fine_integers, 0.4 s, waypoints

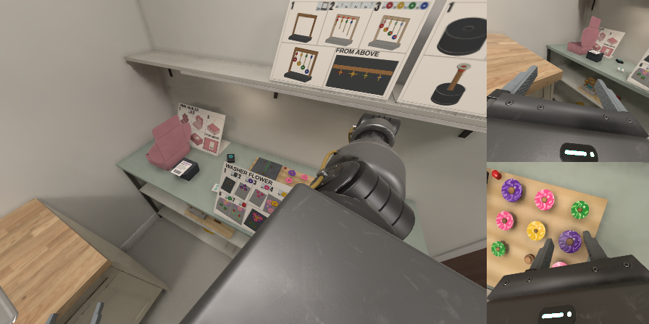R 165 -766 56, 33 -35 -88, -73 -69 0, 57. L 489 256 162, 82 -58 -7, -58 -81 -5, 110. Base. Head -48 45. Camera 105 -61 823, 47 -53 -71, -74 -67 0
16509,-76561,5622,26349,-11341,6727,5677,48920,25560,16198,19438,-6691,18394,11000,0,0,0,-8374,7853

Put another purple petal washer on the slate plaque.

16580,-76611,3336,26333,-11326,6726,5677,48895,25580,16202,19431,-6687,18401,11000,11,-1,1,-8368,7853
